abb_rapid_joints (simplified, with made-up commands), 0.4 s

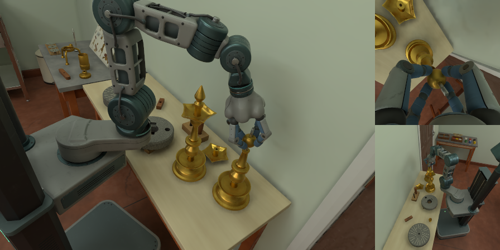R joints 45 26 -12 120 -6 51 39, 322 -447 270, 18 -32 -93, -27 -93 26, 34, tips 0 -28 156, 25 0 156, 0 25 156, -28 0 157. Torso joints 572. Base. Camera -230 -562 698, 68 41 -61, 58 -81 10
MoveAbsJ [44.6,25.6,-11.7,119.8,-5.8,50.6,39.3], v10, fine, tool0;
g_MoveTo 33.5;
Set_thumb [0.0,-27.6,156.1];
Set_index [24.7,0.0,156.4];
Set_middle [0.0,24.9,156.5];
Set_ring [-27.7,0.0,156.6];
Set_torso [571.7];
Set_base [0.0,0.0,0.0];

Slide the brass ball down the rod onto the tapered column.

MoveAbsJ [44.4,25.9,-10.7,123.0,-5.3,46.4,38.6], v60, fine, tool0;
g_MoveTo 19.0;
Set_thumb [0.0,-23.1,154.1];
Set_index [16.8,0.0,152.9];
Set_middle [0.5,15.4,152.0];
Set_ring [-19.2,0.0,152.6];
